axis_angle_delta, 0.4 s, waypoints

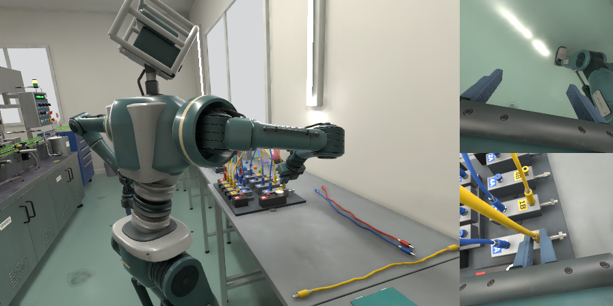R 576 -101 939, 32 55 -77, 87 -49 1, 12. L 88 404 791, 0 -2 -100, 0 -100 2, 110. Base. Camera -364 -677 1332, 70 68 -22, 68 -73 -6

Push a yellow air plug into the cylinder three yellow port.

right position: -0.1 -0.1 -1.9; rotation: -0.67 0.74 -0.07 0.4; gripper: 0.0
left position: 0.0 0.0 0.0
base: 0.0 0.0 0.0
